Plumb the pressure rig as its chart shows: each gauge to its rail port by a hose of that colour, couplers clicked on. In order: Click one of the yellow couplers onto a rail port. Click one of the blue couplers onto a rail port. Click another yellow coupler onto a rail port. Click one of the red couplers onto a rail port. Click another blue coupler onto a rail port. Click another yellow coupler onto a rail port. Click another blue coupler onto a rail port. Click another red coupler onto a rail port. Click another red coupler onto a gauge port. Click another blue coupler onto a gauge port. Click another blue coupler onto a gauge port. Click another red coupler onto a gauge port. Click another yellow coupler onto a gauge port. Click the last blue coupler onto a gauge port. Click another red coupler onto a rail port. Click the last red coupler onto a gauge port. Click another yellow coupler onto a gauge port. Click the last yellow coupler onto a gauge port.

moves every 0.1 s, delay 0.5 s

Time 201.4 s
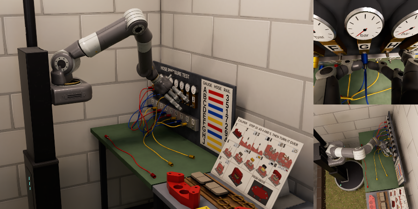C514 R529640833564573524535500406009t500481658i530595676m500513660r470595676e476522746

R498500499t500499500m500501500
R499499499t500498500m500502500
R498498499t500496500m500504500
R497496498t500495500m500505500
R495494497t500493500i500514492m500510500r500514492
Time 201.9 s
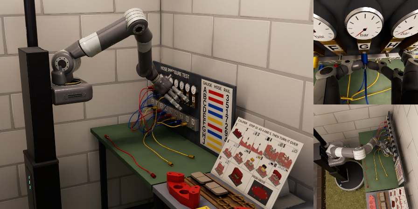C514 R529640833565573524535500406009t500481659i530595676m500513660r470595676e476522746

R488489494500498500500t500495499i500517491r500519489
R479486491500495499500i500517490r500519488e490484486
R469490489500491499500i500515490r500517488e490487480
R464497490500488499500i500513490r500512491e492492477
R462507493499485499500i500510492r500508493e497502477
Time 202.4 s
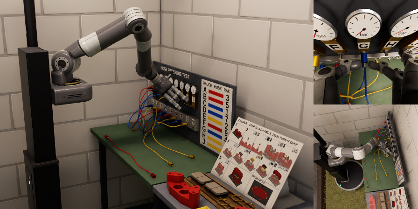C514 R528639833564573524535500406015t500478659i530595676m500516661r470595676e475521745

R461515497499483499500i500506495r500504497e504512478
R462521500500482499500r500502498
R463523501500482499500
R464524502500483499500
R463524503500483499500
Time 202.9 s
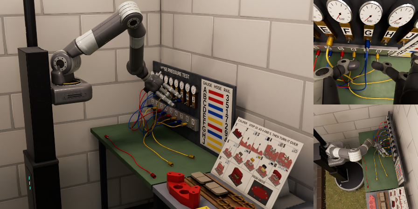C514 R515635828562572532546499411028t500473658i530618662m500524661r470620661e470514737

R463524503500482499500
R464524502500482499500
R464524502500483500500
R464524502500483500500
R464524503500483499500
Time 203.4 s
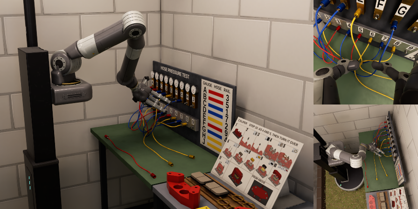C514 R493645827550571550573496432029t500473658i530624657m500524661r470624657e475524727

R464523503500483499500
R464523503500482499500e506527499
R464524503500482499500
R464524502500483500500
R464524503499483500500
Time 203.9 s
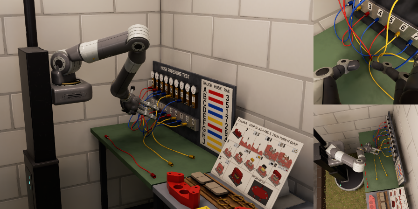C514 R470660828531570564593493463029t500473658i530624657m500524661r470625657e480539723

R464524503499483499500
R465523503500483499500
R466522503500483499500
R469520503499484499500
R477515502499488500500
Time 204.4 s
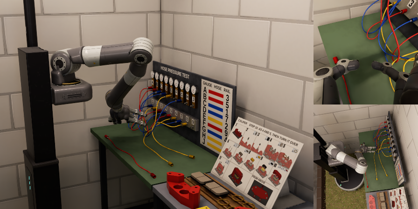C514 R449674830509569571599491496029t500473658i530624657m500524661r470625657e484554724

R485510502499493500500
R493505500500497500500
hold
hold
hold
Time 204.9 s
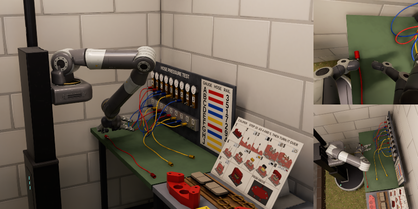C514 R430686831489570571596488527029t500473658i530624657m500524661r470625657e487565734

R498505505499499500500
R496511510499498500500
R495516512
R495519511500499501500t500504500m500495499
R496516507t500505500m500494499
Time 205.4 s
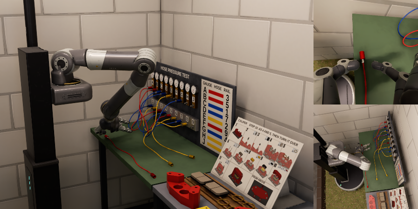C514 R428688831486570570594488531029t500473658i530624657m500524661r470625657e488568737

R498510504t500505500
Rt500504500m500495500
R500501500t500503500m500495500
Rt500503500m500495500
Rt500504500m500495500
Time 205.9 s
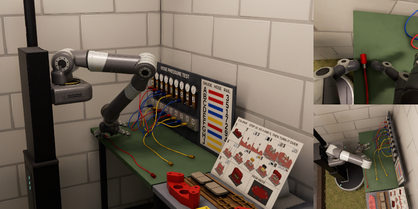C514 R425695836484570569594489533027t500473658i530624657m500524661r470625657e488574743

Rt500504500m500495500
Rt500499500m500499500
Rt500502498i500498502m500495497r500498502
Rt500504498i500496503m500494497r500496504
R499499500t500504498i500495504r500495505
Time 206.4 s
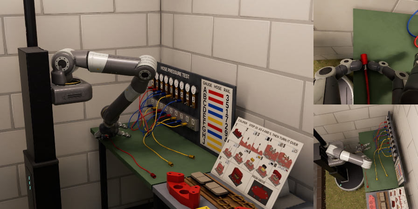C514 R425697837483570569594489534013t500479658i530624657m500515660r470625657e488577744

R500495500i500496503
R502489499t500505498i500496503m500493497r500498502
R507480497500502500500t500505497i500496503m500492496r500499501
R514473494500505500500
R524473489500509501500t500507496i500497503m500491495r500498501
R533475485500512501500
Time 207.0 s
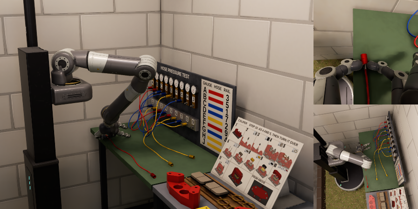C514 R425697837484570569594489533010t500480658i530621660m500513660r470623659e488577744

R538477483500513501500i500497502m500489494r500499501
R540479483500514501500t500508496i500499501r500495504
R541480482500515501500m500488494
R542481482500515501500t500509496i500498501m500487493r500498502
R541483482501516501500t500509495i500501499m500486492r500499500
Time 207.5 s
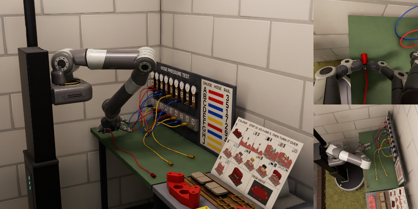C514 R432686834489571570596490526010t500480658i530616664m500513660r470619662e488565738

R541486482501516501500
R540489482500516500500t500510494i500498501m500485491r500499501
R540492483500517500500m500484490r500495503
R538496484501518501500
R537498484501518501500t500511494i500495503m500483490r500498501
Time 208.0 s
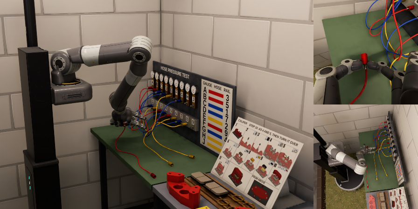C514 R455674825507571570600492499009t500481658i530614666m500513660r470614666e483551720

R537499484501517500500t500512493m500482489r500497502
R537500485501517500500
R536500485500517500500i500497502m500481488r500496502
R536500484500517500500
R536500485501517501500t500513492i500497502m500479487r500497501
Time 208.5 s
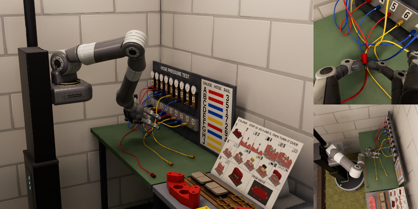C514 R478669816527571565594495466009t500481658i530611667m500513660r470610668e477545709

R537500485501518501500
R537500486500518500500t500514491i500498501m500478486r500498501
R537500487500517500500
R538501490500517501500t500515491i500497501m500477485r500498502
R538503493500517501500
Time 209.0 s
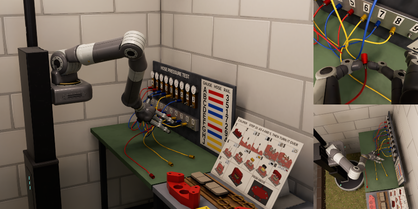C514 R497668808545571555580496440009t500481658i530607670m500513660r470606670e476545706

R538505499500516500500t500516490i500498501m500476484r500497502
R535506503500514500500t500517490i500498501m500475483
R526505505500511500500
R516504505500507500500t500517489i500498501m500474482r500498501
R507502503
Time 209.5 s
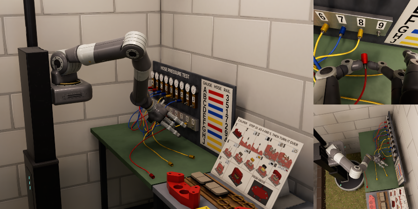C514 R519669800559571539556499417009t500481659i530604672m500513660r470604671e478546709

Rt500518488i500497502m500472480r500497501
hold
Rt500519487i500497502m500471479r500497501
hold
R502500500500498499500
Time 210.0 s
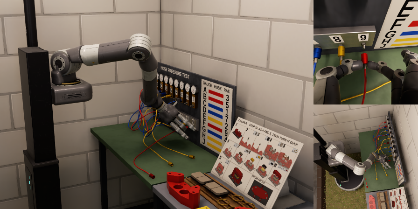C514 R537672801566572523533501405009t500481659i530601673m500513660r470601673e482549720

R505499500500496499500i500498501r500498501
R506499500500497500500
R507499502500498500500
R507500504
R507500504
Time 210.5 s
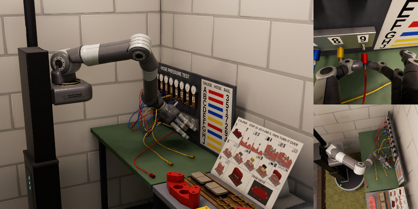C514 R538672801566571522531500405009t500481659i530597675m500513660r470597675e483549720

R508500504
R511499504e502503505
R513498505e502502506
R515498506e502501507
R513499506e502501506
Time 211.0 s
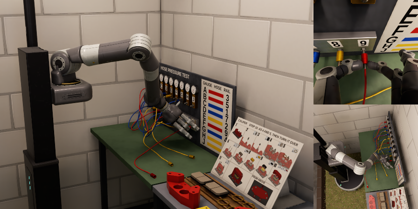C514 R542672803566571525536500407009t500481659i530596676m500513660r470595676e483549720

R511498504e501500503
R508499502e501502502
R504499501e500502499
R503499500
hold
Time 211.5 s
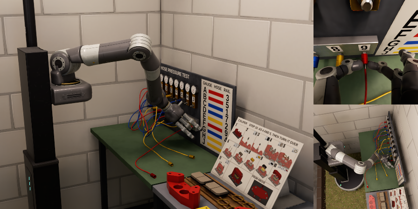C514 R544672804565572525536500407009t500481658i530595676m500514660r470595676e483549722

hold
R500499499
R497499498t500515491m500477485
Rt500505497m500491496
R498500499t500499500m500501500
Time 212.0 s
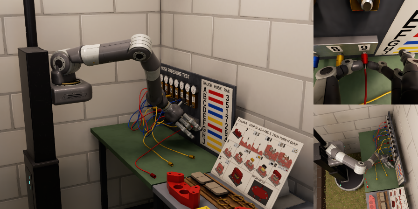C514 R544672804565571525536500407009t500481658i530595676m500513660r470595676e483550722

R499499499t500498500m500503500
R498498499t500496499m500504499
R497496498t500495500m500505500
R496493496500501500500t500492500i500514492m500510500r500514493
R495487489500503500500t500495500i500520488r500520489
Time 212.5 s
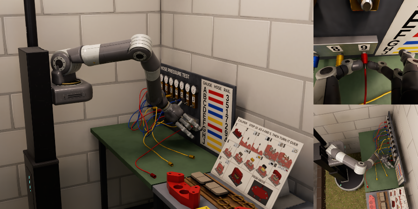C514 R544672804566571525536500407009t500481659i530595676m500513661r470595676e483550721

R494482481499505500500i500521487r500520488
R495480469499508500500i500516489r500515489
R496482461499511500500i500511492r500511491e487480483
R494487456499514500500i500507494
R489493455499516500500r500505496
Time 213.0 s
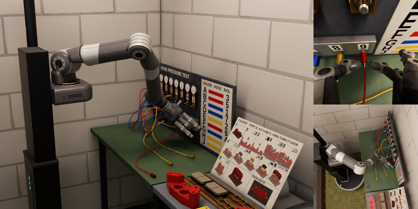C514 R543670803566571525535500406019t500476658i530597675m500518660r470598675e482548720

R484500457498518500500i500502498
R479507459498519501500i500504496
R476512461498518501500e500507494
R473516463498518501500e502513493
R472517464498519501500i500505496e504515497
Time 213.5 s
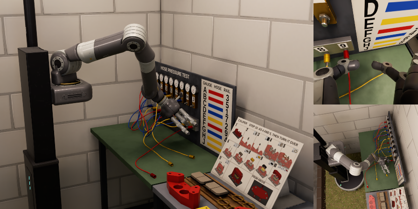C514 R540660784569571512518499402029t500473658i530623659m500525661r470622659e476537713

R472517465498519500500e505514500
R472518465498519500500i500503497e505514500
R473517464498519501500e504515499
R472517464497519501500e504514498
R472517465498518501500e503515499
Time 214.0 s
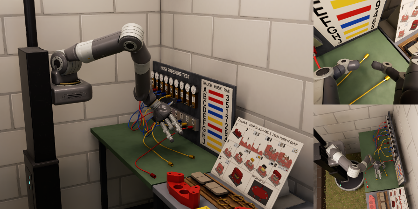C514 R530663763569572489488497401029t500473658i530622660m500525661r470625657e474538708

R472518464498518501500e502514497
R472517464498519501500e501514495
R473517464498519501500e500515494
R473517464498518501500e499513493
R475516466498517501500e498512492
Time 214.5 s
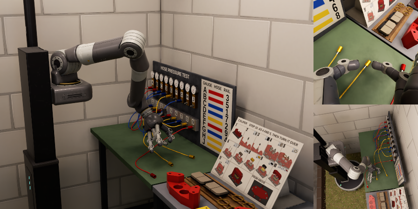C514 R514673739558572462451494413029t500473658i530625656m500525661r470625657e476545706

R476514468498516501500e497511491
R482510476499512501500e496508491
R489507485499508501500
R495504493
R498501499500501501500
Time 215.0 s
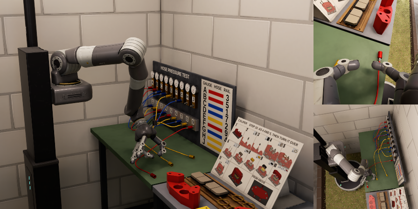C514 R499683718541571443424491435029t500473658i530625656m500525661r470625657e476552702

hold
hold
R504505496500501500500
R508511492500502500500
R508516490500503500500
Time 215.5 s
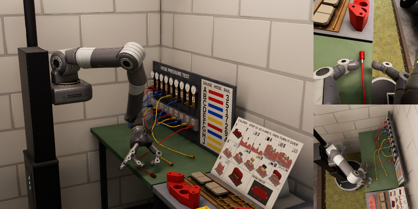C514 R491688706528570435413489451029t500473658i530625656m500525661r470625657e474557698

R507519491500503500500t500505500m500495500e499517495
R506515494m500494500
R503510497t500505500
R501505499t500504500m500494500
Rm500494500
